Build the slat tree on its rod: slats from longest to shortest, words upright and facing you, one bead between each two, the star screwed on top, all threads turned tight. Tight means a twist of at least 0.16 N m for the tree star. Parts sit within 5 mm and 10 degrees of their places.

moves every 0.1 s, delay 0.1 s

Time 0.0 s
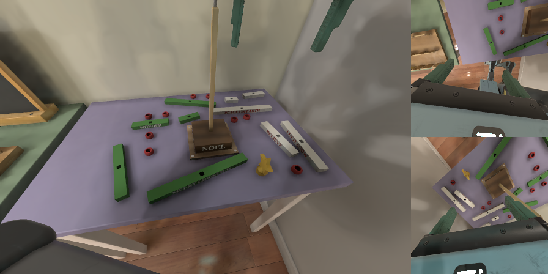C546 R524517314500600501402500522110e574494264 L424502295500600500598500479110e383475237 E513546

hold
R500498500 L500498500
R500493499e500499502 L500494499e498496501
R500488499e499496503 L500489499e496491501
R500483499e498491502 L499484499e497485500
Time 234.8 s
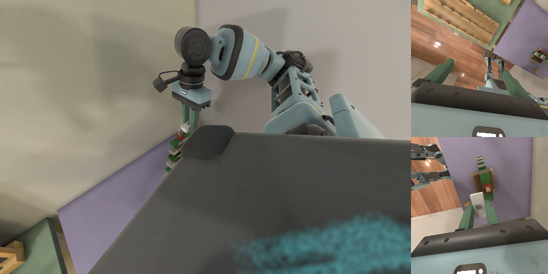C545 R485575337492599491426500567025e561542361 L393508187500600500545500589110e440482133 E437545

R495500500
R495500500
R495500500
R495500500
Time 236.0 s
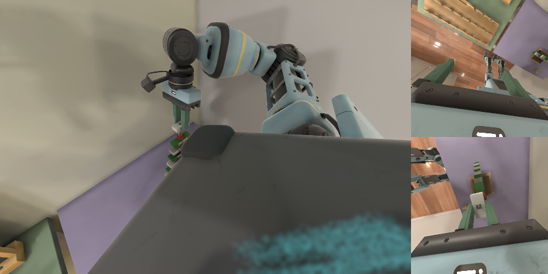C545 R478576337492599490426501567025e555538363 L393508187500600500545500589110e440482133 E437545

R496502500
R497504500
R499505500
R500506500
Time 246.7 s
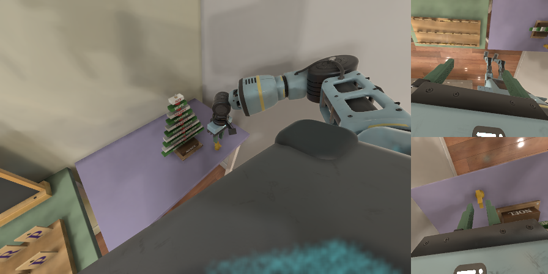C551 R514638357501600500428501431028e580549339 L386505245500600500583500555110e400480175 E467550

R500516500
R500518500
R500518500
R499515500
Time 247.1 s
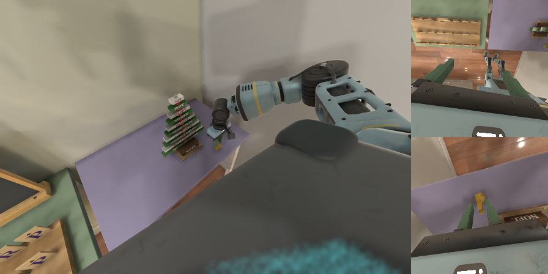C551 R514646357502600500428501431028e578552339 L386505245500600500583500555110e400480175 E467550

R500512500
R500508500
R500505500
hold
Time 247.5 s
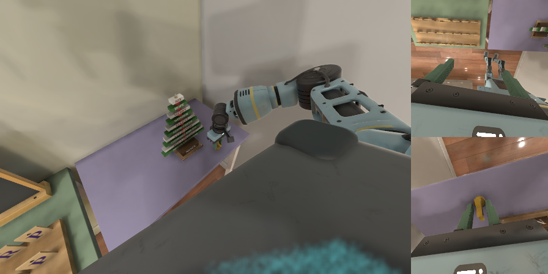C551 R514650357501600500428501431028e576555339 L386505245500600500583500555110e400480175 E467550

hold
R500500500500500500472
hold
hold
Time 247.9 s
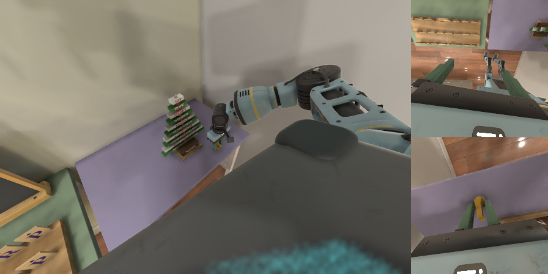C551 R514651357501600500428501431018e576555339 L386505245500600500583500555110e400480175 E467550

hold
hold
hold
R500490500
R499474499500499500500e505485500
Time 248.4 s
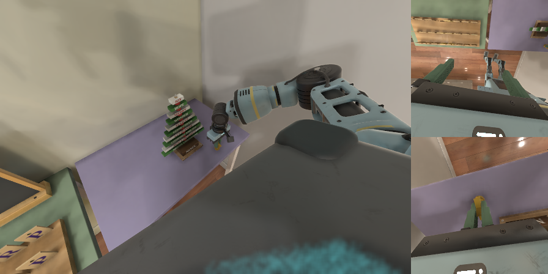C550 R514650357501600500428501431009e576555339 L386505245500600500583500555110e400480175 E467550

R495454497500496500500
R491444493500493500500
R484441489500487500500
R479443486499482499500e492475502
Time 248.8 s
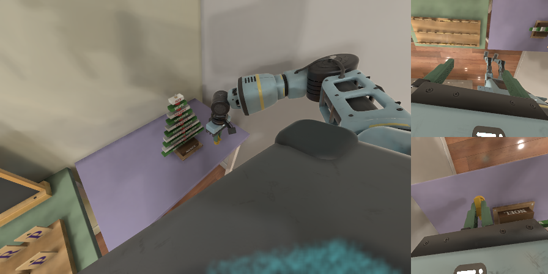C551 R511633356501600501432501427009e580547339 L386505245500600500583500555110e400480175 E467550

R474444485499477499500e484474503
R471445486499473499500e480476503
R471448488500471499500e476478503
R472451491500470499500e475478502
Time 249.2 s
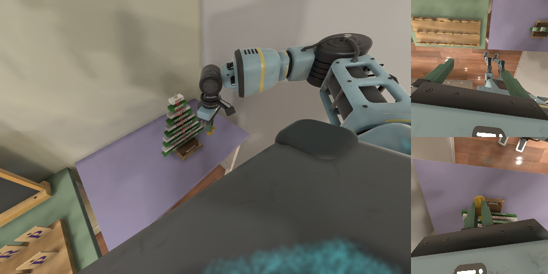C551 R501608350502600500460501409009e574536340 L386506245500600501583500555110e400480175 E467550

R470451495500469499500e472479501
R468451499500469499500e468480500
R464454505500470500500e463482499
R460455510500472501500e461483497
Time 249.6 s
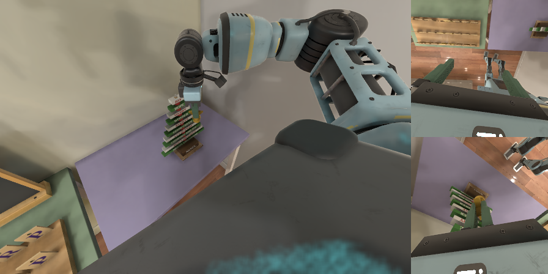C551 R487586348503600501505501400009e562527340 L386505245500600500583500555110e400480175 E467550

R459459515500475501500e457485495
R462468518500478501500e458490494
R467481518500483501500e464494493
R474493517500487501500
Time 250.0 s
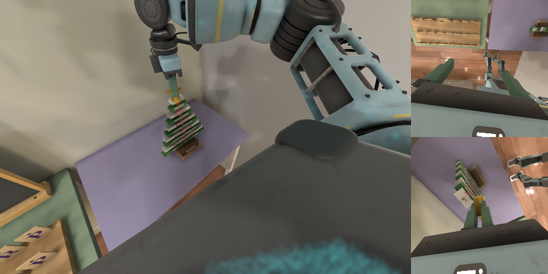C550 R470568353502600500542500409009e544520338 L386505245500600500583500555110e400480175 E467550

R483503514500492501500
R492510510
R498507506501499500500
hold
